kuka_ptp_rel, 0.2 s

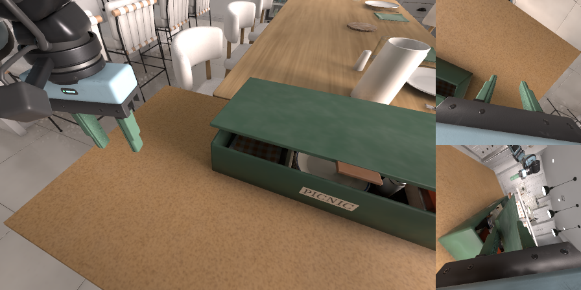R joints 137 118 -102 107 -13 78 -170, 339 -455 161, 38 92 -13, 21 5 98, 37. L joints 142 40 -80 115 -71 103 -110, 446 162 172, 0 0 -100, 14 99 0, 49. Torso joints 242. Base. Head 0 48. Camera 242 0 390, 67 0 -74, 0 -100 0

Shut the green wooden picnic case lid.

R: PTP_REL {A1 1.74, A2 -0.55, A3 1.28, A4 0.71, A5 -6.25, A6 0.52, A7 3.86}
R: GRIP(36.1)
L: PTP_REL {A1 -0.35, A2 0.07, A3 -0.22, A4 0.07, A5 -0.30, A6 -0.25, A7 -0.11}
SET_torso({t1 2.5})
